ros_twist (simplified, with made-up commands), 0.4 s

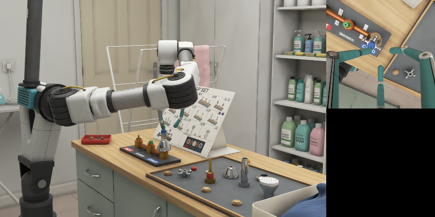R 474 -196 1039, 0 1 -100, -4 -100 -1, 47, tips 0 -30 199, 26 15 200, -26 15 200. Base. Camera -576 -1606 1430, 58 79 -18, 81 -59 -1

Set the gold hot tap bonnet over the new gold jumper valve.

twist: {linear: {x: -0.020, y: -0.259, z: -0.006}, angular: {x: 0.00, y: 0.01, z: 0.72}}
gripper: {position: 0.047}
thumb: {thumb_x: 0.000, thumb_y: 0.000, thumb_z: 0.000}
index: {index_x: 0.000, index_y: 0.000, index_z: 0.000}
middle: {middle_x: 0.000, middle_y: 0.000, middle_z: 0.000}
cmd_vel: {linear: {x: 0.000, y: 0.000}, angular: {z: 0.000}}
